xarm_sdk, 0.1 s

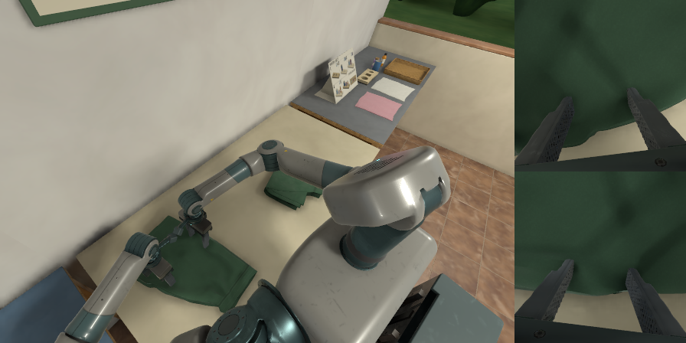R 508 143 33, -1 5 -100, 97 25 0, 71. L 461 316 30, 0 0 -100, -97 -26 0, 72. Base. Camera 58 263 955, 48 -45 -75, -64 -77 5
right.set_servo_cartesian([507.5, 143.1, 33.3, 179.9, -3.1, 104.8])
right.set_gripper_position(471)
left.set_servo_cartesian([461.3, 316.4, 30.2, 179.9, -0.1, -75.0])
left.set_gripper_position(478)
base.move(0.0, 0.0, 0.0)

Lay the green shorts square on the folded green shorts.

right.set_servo_cartesian([508.0, 143.1, 26.3, 179.8, -3.1, 104.8])
left.set_servo_cartesian([461.7, 316.3, 24.1, 179.9, -0.2, -75.0])
